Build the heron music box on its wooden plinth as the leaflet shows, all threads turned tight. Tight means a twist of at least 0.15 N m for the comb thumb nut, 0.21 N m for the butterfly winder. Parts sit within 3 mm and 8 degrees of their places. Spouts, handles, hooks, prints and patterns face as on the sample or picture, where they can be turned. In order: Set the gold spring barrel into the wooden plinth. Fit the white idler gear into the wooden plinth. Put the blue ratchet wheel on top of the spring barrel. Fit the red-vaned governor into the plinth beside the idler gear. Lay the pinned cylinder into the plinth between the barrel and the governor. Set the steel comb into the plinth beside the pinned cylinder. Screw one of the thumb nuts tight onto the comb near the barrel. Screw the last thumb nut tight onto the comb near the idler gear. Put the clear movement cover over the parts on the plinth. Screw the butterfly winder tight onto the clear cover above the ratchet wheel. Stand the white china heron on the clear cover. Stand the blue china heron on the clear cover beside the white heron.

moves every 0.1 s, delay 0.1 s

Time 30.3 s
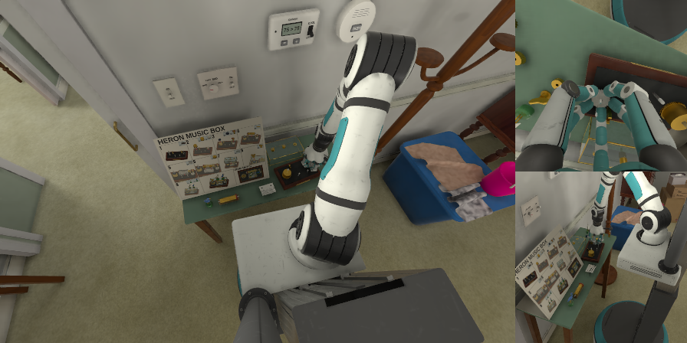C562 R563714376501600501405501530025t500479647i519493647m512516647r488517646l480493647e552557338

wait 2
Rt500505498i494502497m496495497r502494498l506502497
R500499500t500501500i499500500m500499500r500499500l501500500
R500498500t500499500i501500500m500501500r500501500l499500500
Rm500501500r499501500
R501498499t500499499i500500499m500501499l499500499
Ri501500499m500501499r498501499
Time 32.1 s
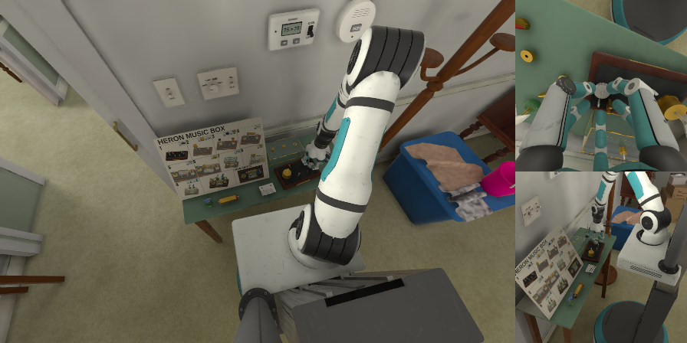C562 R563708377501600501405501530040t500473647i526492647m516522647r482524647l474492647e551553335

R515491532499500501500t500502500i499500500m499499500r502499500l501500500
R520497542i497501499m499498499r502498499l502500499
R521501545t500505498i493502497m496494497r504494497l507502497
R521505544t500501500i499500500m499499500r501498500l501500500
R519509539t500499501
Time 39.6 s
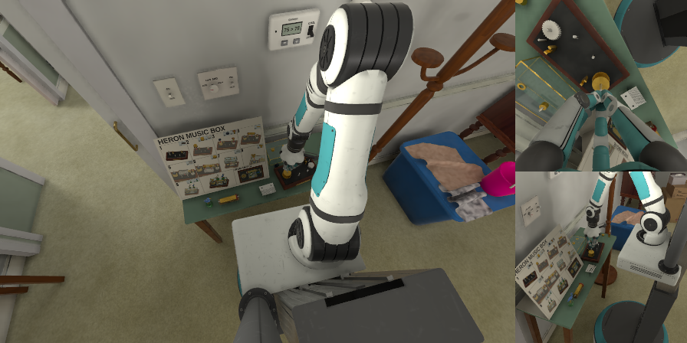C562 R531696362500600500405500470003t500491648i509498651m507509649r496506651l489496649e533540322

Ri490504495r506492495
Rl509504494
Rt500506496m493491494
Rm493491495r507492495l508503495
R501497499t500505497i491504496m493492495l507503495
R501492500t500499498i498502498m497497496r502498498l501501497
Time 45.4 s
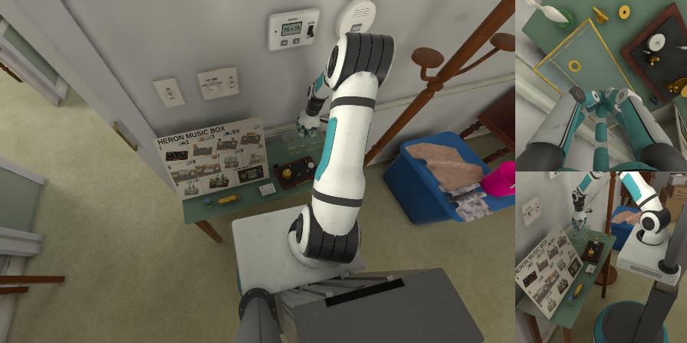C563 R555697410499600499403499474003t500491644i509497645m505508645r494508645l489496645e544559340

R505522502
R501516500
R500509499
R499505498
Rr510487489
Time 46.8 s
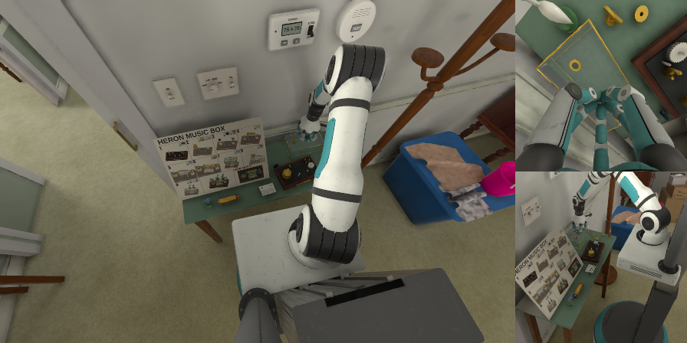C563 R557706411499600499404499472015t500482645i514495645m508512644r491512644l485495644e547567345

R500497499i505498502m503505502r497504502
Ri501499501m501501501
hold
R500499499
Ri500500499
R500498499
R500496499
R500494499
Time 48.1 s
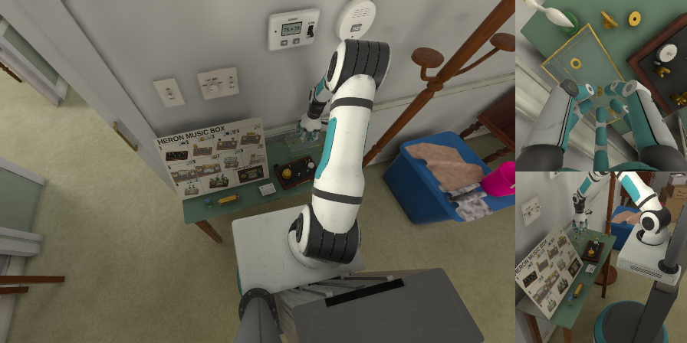C563 R557701410500600498405500470030t500477647i522493646m513518647r486519647l478493646e546563343

R497493482496495497500t500498500i502500500m501502500r499501500l498499500
R495493479495496497500t500495500i505499500m503504500r497504500l495498500
R492493478494497497500t500492500i508498500m505507500r495507500l492497500
R488492478494499496500t500490500i510497500m506509500r494509500l490497500
R484492479495501496500t500489500i511496501m507510500r493510500l489497501
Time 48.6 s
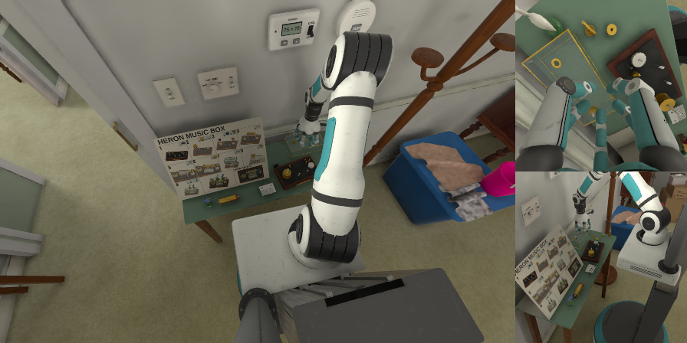C562 R555698399506599490407502463041t500471647i527491646m517523647r483523647l473491646e543558340

R481492480495502496500t500489500i512496501m507510500r493510500l489496501
R479494481495504496500t500489500i512496500m507510500r493510500l489496500
R480496481496505496500t500489500i512496500m507510500r493510500l488496500
R481497479496505496500t500488500i511496500m507510500r493510500l488496500
R483499477496505497500t500488500i511496500m507509500r493510500l488496500
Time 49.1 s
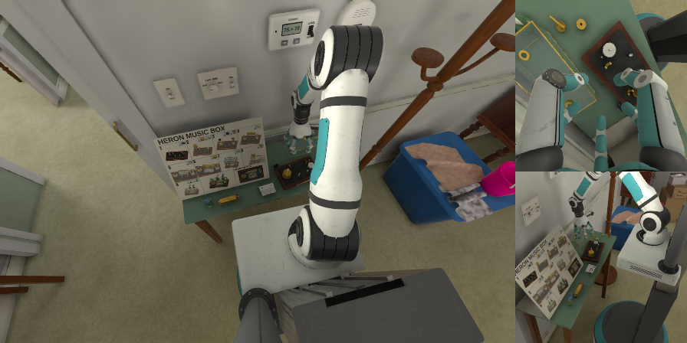C562 R544695388513597481405507469076t500454647i544486647m527537647r473537647l457486647e536554337

R485501477496505496500t500489500i511496500m507509500r493510500l489496500
R488504475496505496500t500489500i512496500m507510500r493510500l489497500
R490506475497506496500t500489500i512496500m507510500r493509500l489497500
R492509476497505497500t500490500i510497500m506508500r494508500l490497500
R493512478497504497500t500494500
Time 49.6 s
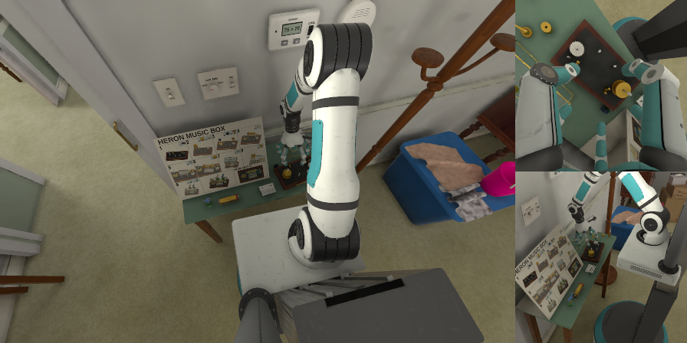C562 R538696377518595474403512477108t500438647i559481647m536550647r464550647l442481647e530552336

R495514484498503497500
R497514489499503498500
R498514493
R499512496
R500509498500500500500
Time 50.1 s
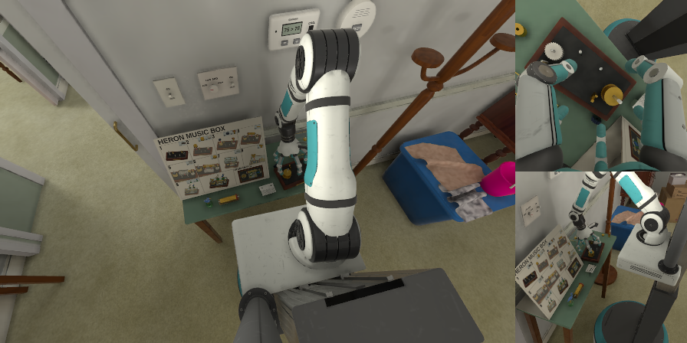C562 R535705369520593470403515482120t500432647i565479647m539555647r460555647l435479647e528556339

R501507499
R501505500
R501504500
R501502499
R501501499
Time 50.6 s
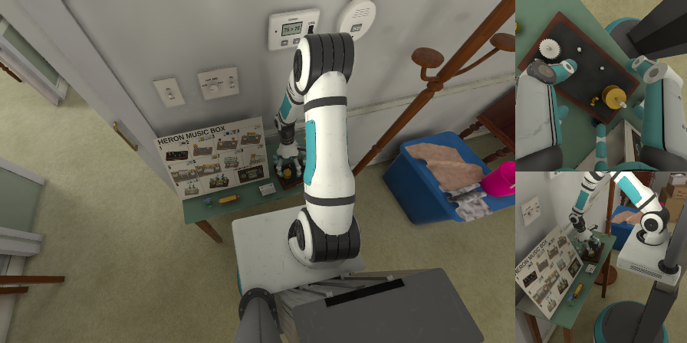C562 R535708369520593470403515482120t500432647i565479647m539555647r460555647l435479647e527559341

hold
hold
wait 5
R501502499
R501505500
R499505502
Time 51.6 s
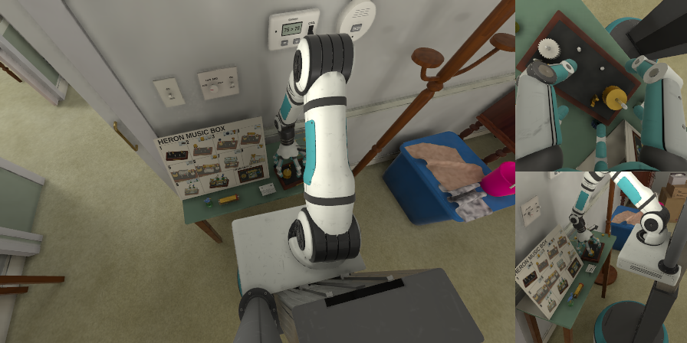C562 R535709369520593470403515482120t500432647i565479647m539555647r460555647l435479647e527560341

R498504504
R497502504
R497501505
R497500505
R497500505
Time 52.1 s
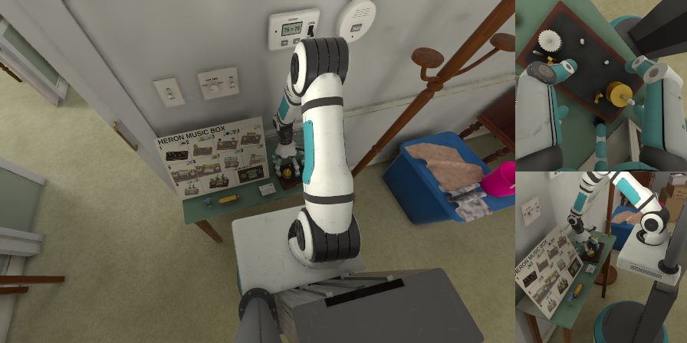C562 R534711371520593470403515482119t500432647i565479647m539555647r460555647l435479647e526562343

R498499504
R498499502
R496499497
R495498493
R495498492
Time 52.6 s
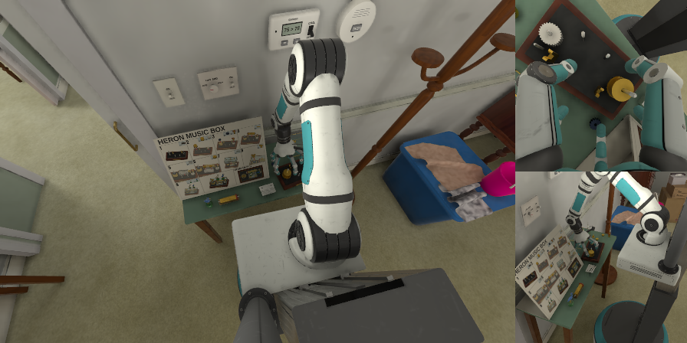C563 R531711372520593470403516482120t500432647i565479647m539555647r460555647l435479647e525563343

R495498493
R496499495
R498499496
hold
hold
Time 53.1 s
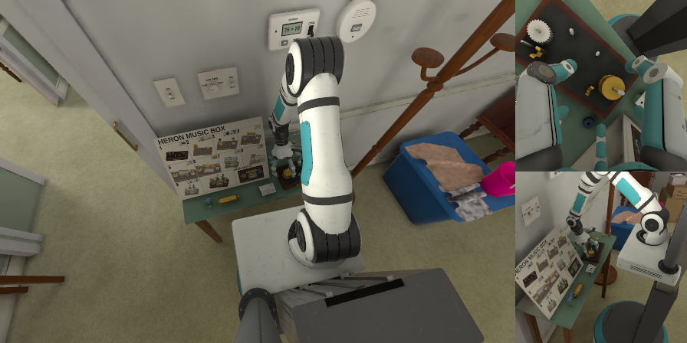C562 R529711369520593470403516482120t500432647i565479647m539555647r460555647l435479647e524561342

hold
R500503501498497500500t500497500i503499500m502503500r498502500l497499500
R500508503497494499500
R500510504498495499500
R500510502499497500500
R501508500
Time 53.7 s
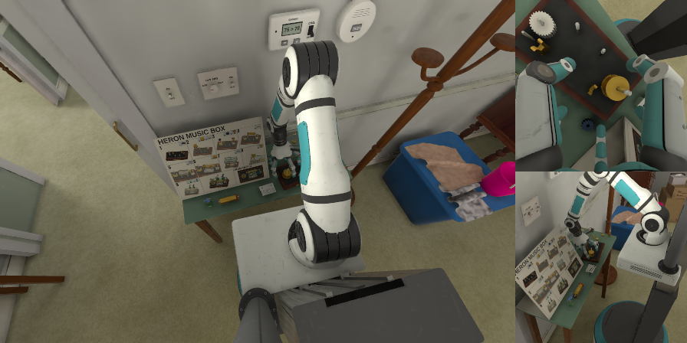C563 R529713371523592468404516476125t500429647i567478647m541557647r458557647l433478647e522565344

R501505500
R502501502
R504500504
R505500506
R504499507
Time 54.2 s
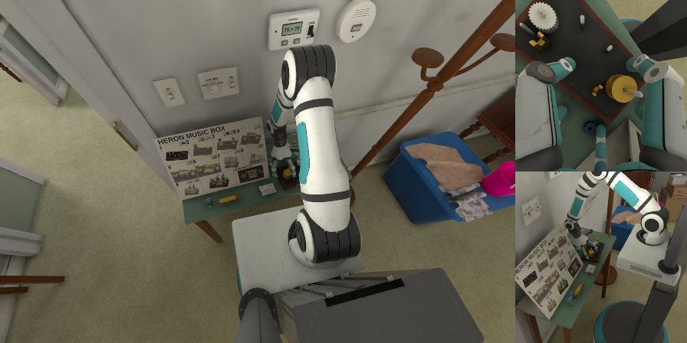C562 R530716372523592468404516475125t500429647i567478647m541557647r458557647l433478647e523567346

R504499507
R504499506
R505499506
R505499506
R504500505
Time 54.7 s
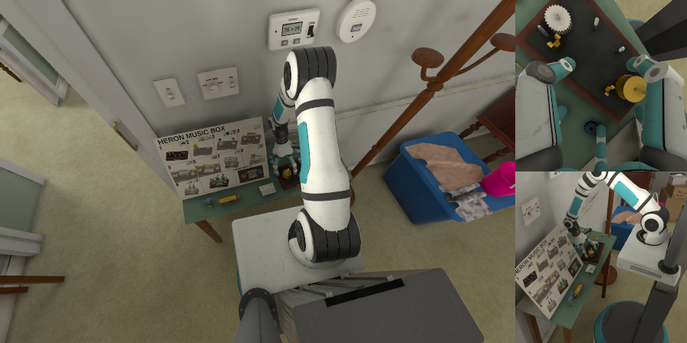C562 R532716376523592468404515475125t500429647i567478647m541557647r459557647l433478647e524569347

R502499503
R501495500
R500491498
R499492497
R499495497
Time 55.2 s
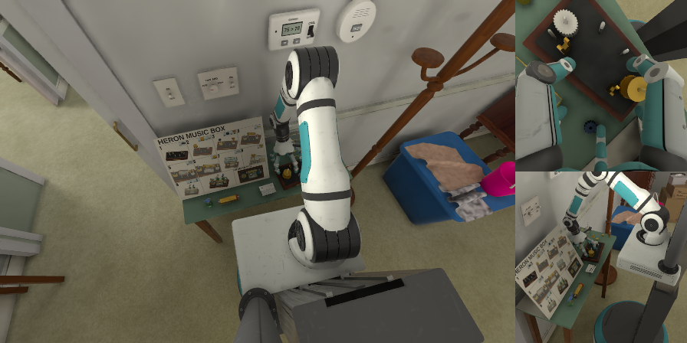C563 R532714377523592469404515475125t500429647i567478647m541557647r458557647l433478647e525568347

R500497498
hold
R501499500
hold
hold
hold
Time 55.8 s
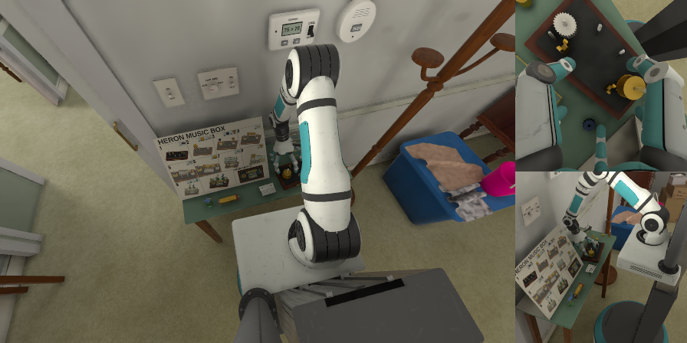C562 R532713377523592468404516475125t500429647i567478647m541557647r458557647l433478647e524567346

R501497499t500506500i498501500m499498500r501499500l502500500
R501495499t500509500i495502500m497495500r503496500l505502500
R501493499t500512500i491503500m495493500r505493500l508503500
R500492500i490503500m494491500r506492500l510503500
R499491500501500501500i490503500m493491500r506492500l510503500
R498490501502499502500t500503500i489503500m493491500r507491500l510503500
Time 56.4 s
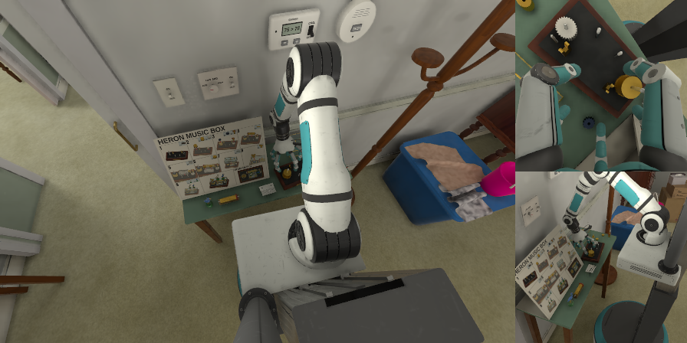C562 R532711377523592469404515475107t500441647i560481647m537551647r463551647l440481647e525565345

R496491503503498503500t500503500i489504500m493491500r507491500l511503500
R494492505504497504500t500505500i489504500m493491500r507491500l511504500
R492494507506496506500t500507500i489504500m493490500r507491500l511504500
R491496508507495507500t500509500i489504500m493490500r507491500l511504500
R490498508508495508500t500511499i488504499m493490499r507490499l512504499
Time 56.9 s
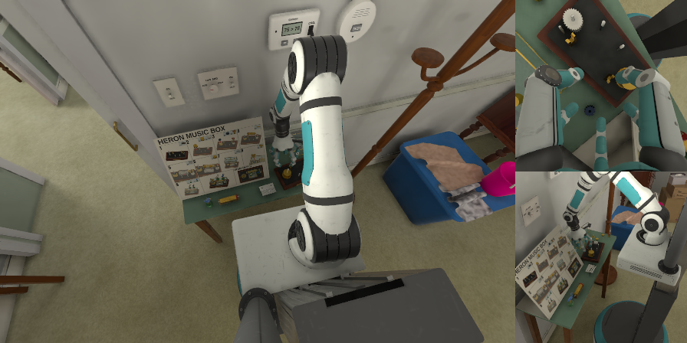C562 R529707380518595476405511472082t500447647i544486647m527537647r472538647l455485647e525560341

R490498509509494508500t500511499i488504499m493490499r507490499l512504499
R490501509509494508500t500511500i489503500m493490500r507490500l512504500
R490503509508495507500t500511500i489503500m493491500r507490500l511504500
R491506507507496506500t500511500i495501500m497496500r503496500l505501500
R493509505506496505500t500511500i495502500m497496500r503496500l505501500
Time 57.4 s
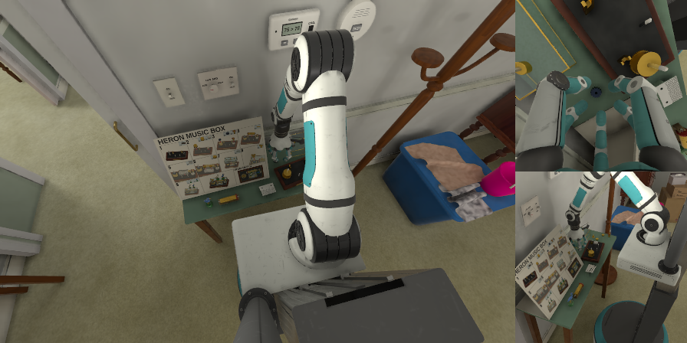C562 R523707385506599492407503463048t500463647i528491647m517523647r482524647l472491647e525557339

R496510504505497504500t500501500i496501499m498496499r503496499l504501499
R497510502503498502500t500507497i486505494m491488494r509487494l515505494
R498510501502499501500t500502500i499500500m500499500r501498500l502501500
R499509500t500504501
R501507500501500501500i506498503
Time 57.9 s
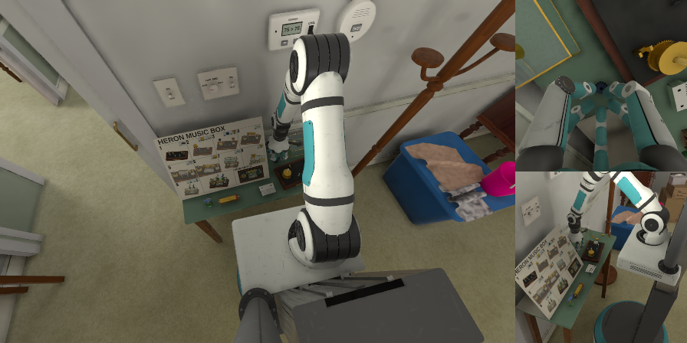C562 R520713388501600499409501458025t500474645i517494644m510514644r489515644l483494644e525560341

R501506500t500505498i494502497m496495497r504495497l506502497
R501505499t500501500i501500500m501501500r499501500l498499500
R500503499m501502501
R500502499
hold
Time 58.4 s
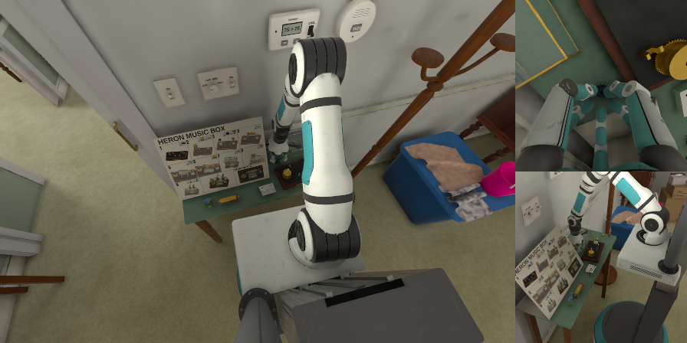C562 R519716388500600500409500458028t500476646i520493645m513517646r487517646l479493646e525562343

R501501500
hold
hold
hold
hold
R500503498500494500500
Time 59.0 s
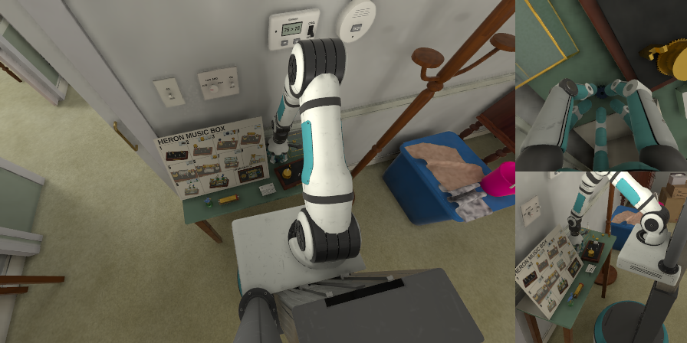C562 R519717388500600500409500458032t500476647i522493646m514519647r486519646l477492646e525563343

R500507497500490500500
R501511498500492500500
R501512499
R501510499
R501506499
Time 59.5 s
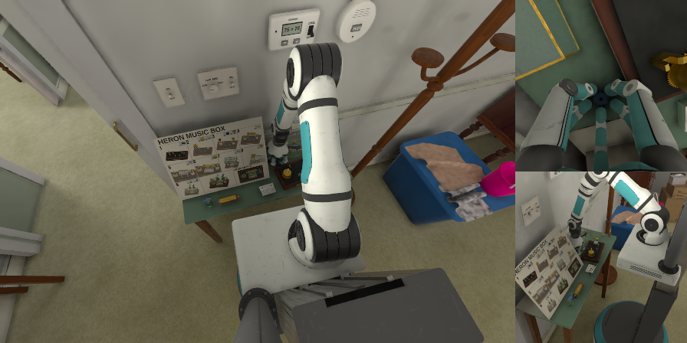C562 R519722387500600500414500449032t500476647i522493646m514519647r486519646l477492646e525566345

hold
hold
hold
Rt500504500i498501500m498497500r502498500l502501500
Rt500505500i496501500m497496500r503497500l504501500
Rt500505500
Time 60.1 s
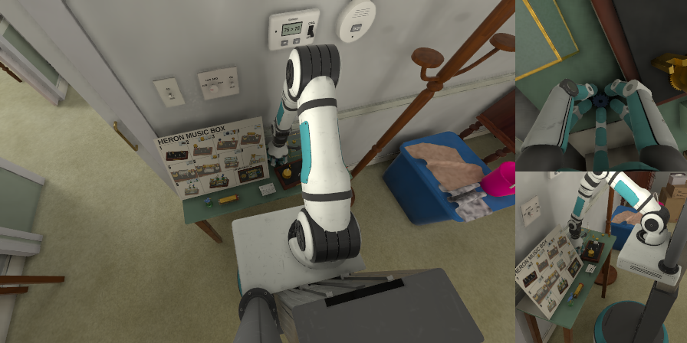C562 R519723387500600500414500449029t500478647i522493646m513518647r486518646l478493646e525567346

Rt500505500i496501500m497496500r503496500l504502500
Rt500501500i496501500m497496500r499500500l504502500
Ri498501500m500500499l500501500
R500501499t500504498i496501498m497496497r503495497l504501498
Rt500508496i493503495m494493495r507491495l509503495
hold
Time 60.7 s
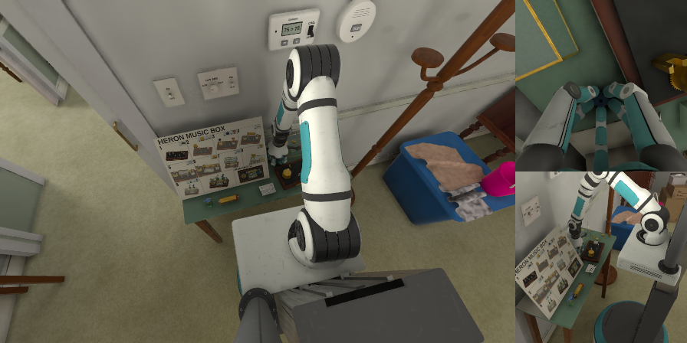C562 R519723387500600500414500449023t500481647i518494647m511516646r488517646l481494647e525567346

Ri493502496r506493496
Rt500506497r505493496l507503496
hold
hold
R501493499
R501484499
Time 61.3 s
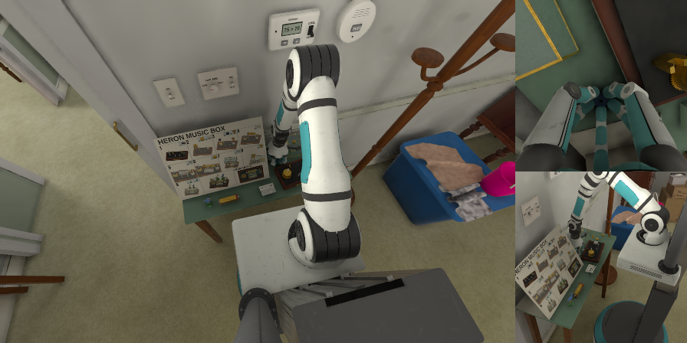C562 R519723387500600500414500449022t500482646i518494646m511516646r489516646l482494646e525567346

R502471497500501500500
R504462491500502500500
R508457483500505500500
R512458475500509500500
R517464466499512500500
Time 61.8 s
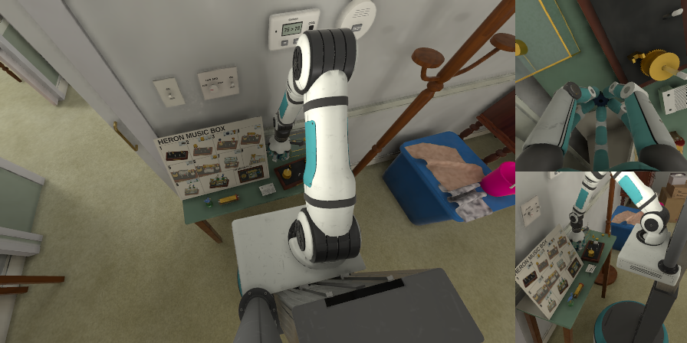C563 R521707384500600501412501452022t500482646i518494646m511516646r489516646l482494646e527554337

R520473460499513500500
R519482461500513500500
R516489467500511500500
R511498479499507500500m496492496
R506505488499504500500
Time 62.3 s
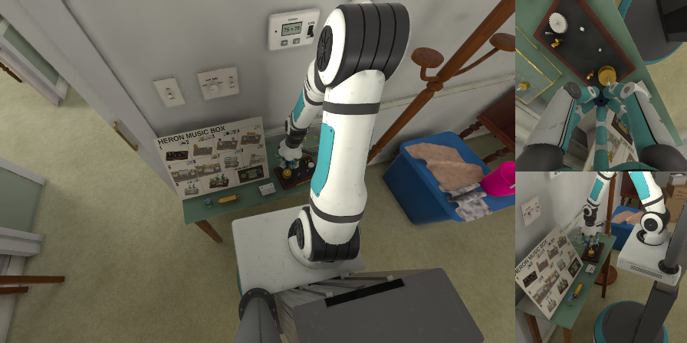C562 R530694365500600501404500473022t500482646i518494646m511516646r489516646l482494646e532540321

R503507495
R501505498
hold
R501500499
hold
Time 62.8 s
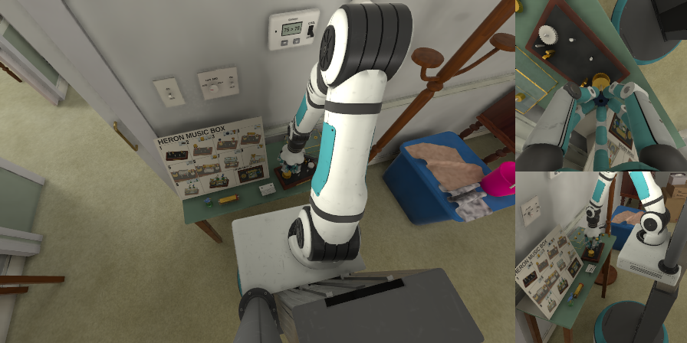C562 R532697362500600500403500477022t500482646i518494646m511515646r489516646l482494646e533540322

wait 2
R499501500500501500500
R499503500500502500500i494503497m494493496
R500504499
R500505499
R500505499
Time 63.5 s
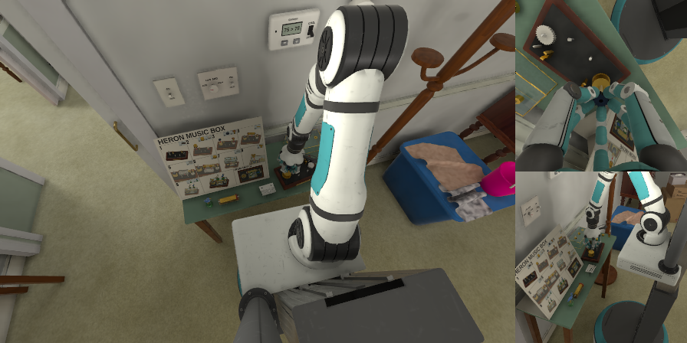C562 R531699362500600500402500478022t500482646i518495646m511516646r489516646l482494646e533541323

R501504500
R501504500501501500500
R501505499
R500508499
R501510499
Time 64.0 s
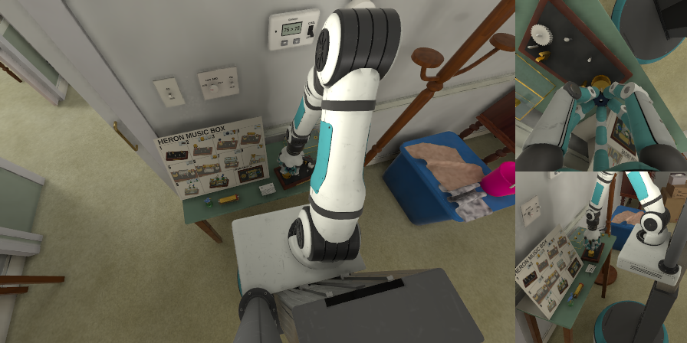C562 R531702362500600500402500479022t500482646i518495646m511516646r489516646l482494646e532543326

R501513499
R501514499
R500511500
R500506499
R501502499
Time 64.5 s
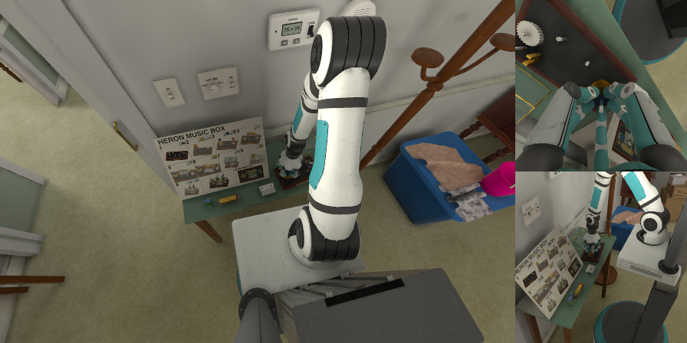C562 R531708362500600500402500479022t500482646i518495646m511515646r489516646l482494646e532548331

hold
Ri493501497
hold
Rt500505498i495501498m496494497r503494497l505502497
Rt500502499i498501499m499498499r501498499l502501499
R500499499t500499500i500501500m500501500r500501500l499500500
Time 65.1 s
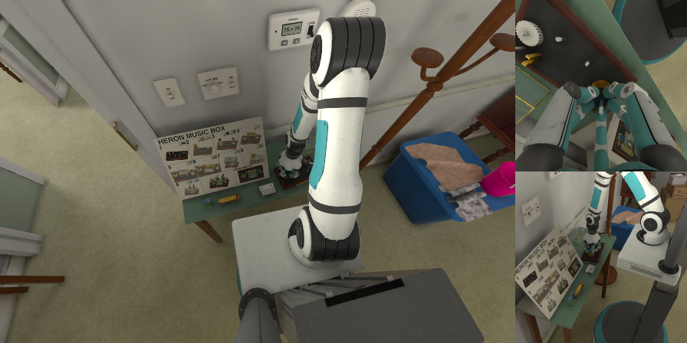C562 R531708363500600500402500479022t500481647i518494646m511515646r488516646l481494646e532548332

Ri501500500r500501500
R501499499t500499500i501500500m500501500r500501500l499500500
R501498499i501500500m501501500r499501500
R501497499t500497500i503499500m502503500r498503500l497499500
Rt500497500i504499500r498503500l497499500
Rt500496500i503499500m502503500r498502500
